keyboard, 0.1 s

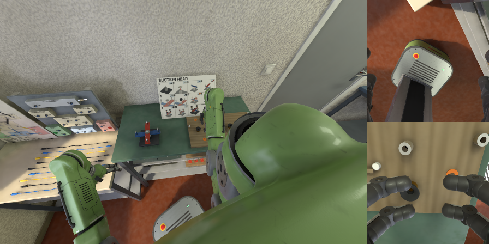R 146 638 464, -1 100 0, 18 0 -98, 31, tips 18 -24 131, 18 23 131, -18 23 130, -18 -23 131. L -387 667 146, 0 100 0, 44 0 90, 126, tips 18 74 147, 18 -74 147, -18 -74 147, -18 74 147. Base. Head -35 52. Camera 736, 0 78 62, 100 0 0

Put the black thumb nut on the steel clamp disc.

R> d23 f2 w1 q1 x1
